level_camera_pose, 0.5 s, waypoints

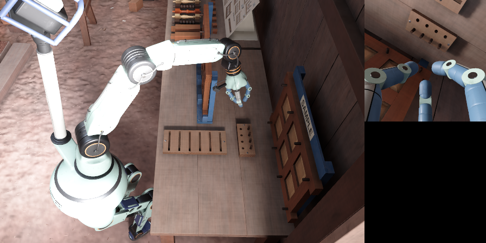R 247 1039 865, 29 93 -21, 11 19 98, 23, tips 0 -20 147, 17 9 147, -16 10 146. Base. Camera 1289, 0 81 59, 100 0 0
R562760466529593479511519598023t500500500i500500500m500500500 B500500500

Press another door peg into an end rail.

R579795469509599512548485586023i501501500m500500499
